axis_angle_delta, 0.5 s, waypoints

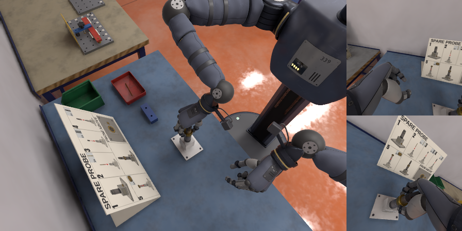R 508 -148 961, 1 1 -100, 91 -42 0, 25, tips 15 27 124, 24 67 125, 6 67 125, -10 43 56, -22 41 51. L 534 67 1055, 24 -56 -79, -92 -40 0, 13, tips 15 -27 124, 15 -67 126, 7 -43 74, -10 -40 66, -21 -39 60. Base. Camera 768 80 1723, -30 -37 -88, -76 65 -1

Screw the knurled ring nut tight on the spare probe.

right position: 0.1 -0.1 -0.1; rotation: -0.01 0.01 -1.00 63.5; gripper: 1.0; thumb: 0.3 1.9 -0.6; index: -0.1 -0.7 -0.2; middle: 0.0 -0.8 -0.3; ring: 0.0 0.0 0.0; little: 0.0 0.0 0.0
left position: 0.1 0.0 -0.1; rotation: -0.63 0.65 -0.42 0.1; gripper: 1.3; thumb: -0.1 -0.1 0.0; index: 0.0 0.0 0.0; middle: 0.0 0.0 0.0; ring: 0.0 0.0 -0.1; little: 0.0 0.0 0.0
base: 0.0 0.0 0.0
